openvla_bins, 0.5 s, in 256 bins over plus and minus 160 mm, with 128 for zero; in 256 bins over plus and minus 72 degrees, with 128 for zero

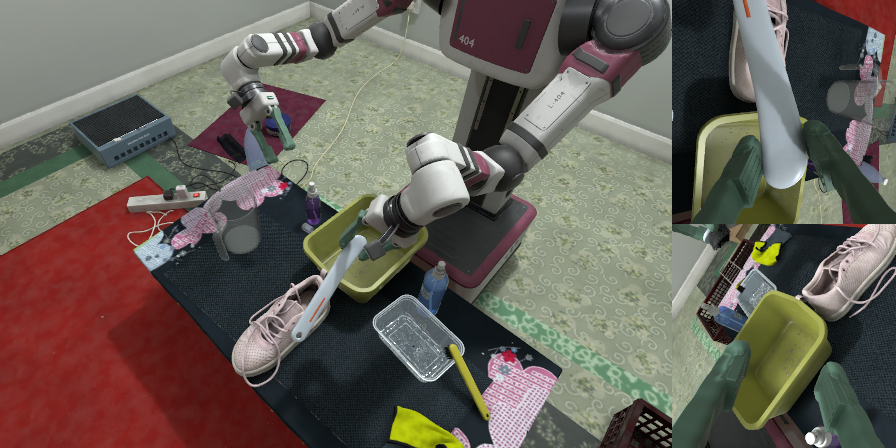R -127 -165 899, 44 90 -3, -67 35 65, 50. L 38 38 726, -53 40 75, -79 -55 -26, 29. Camera 864, 0 -65 -76

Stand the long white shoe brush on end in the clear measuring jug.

142 135 81 109 77 138 126 78 50 127 178 129 104 0
